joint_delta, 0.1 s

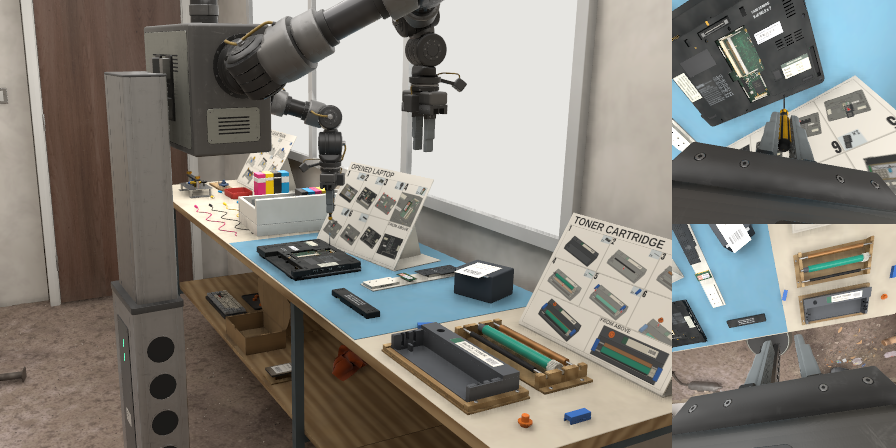R joints 128 40 -123 123 -69 20 -12, 449 -291 1242, 0 0 -100, 0 -100 0, 30. L joints 70 38 -88 68 -74 -11 80, 568 366 956, 0 0 -100, 62 78 0, 14. Torso joints 931. Base. Camera -498 -1609 1457, 47 85 -24, 88 -48 0

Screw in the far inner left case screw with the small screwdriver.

R500500500500500500500500 L495498514493492494798486 B500500500
